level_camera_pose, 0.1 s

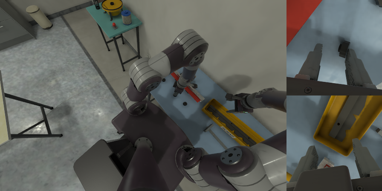R 535 571 164, 16 98 14, -18 17 -97, 65. L 260 697 316, 0 100 0, -39 0 -92, 42. Base. Camera 734, 0 93 38, 100 0 0
R634643291516598514482517403065 L565674329500600500461500408042 B500500500

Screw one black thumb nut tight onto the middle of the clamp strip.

L565674330
